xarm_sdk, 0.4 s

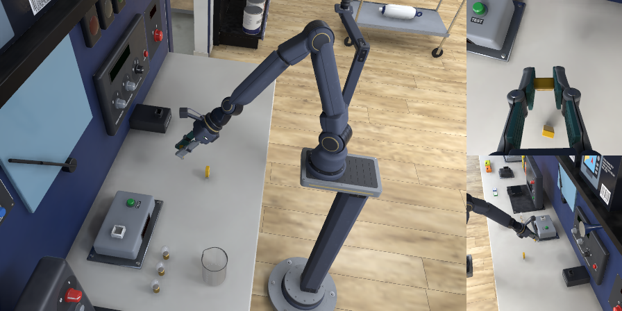R 580 77 152, 65 19 -74, 28 -96 1, 21. Camera 349 865 1008, 6 -68 -73, -99 -14 6
arm.set_servo_cartesian([580.4, 77.0, 152.2, 179.4, -42.7, 16.9])
arm.set_gripper_position(182)

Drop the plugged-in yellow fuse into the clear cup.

arm.set_servo_cartesian([528.6, 162.2, 151.5, 179.8, -41.8, 22.6])
arm.set_gripper_position(2)
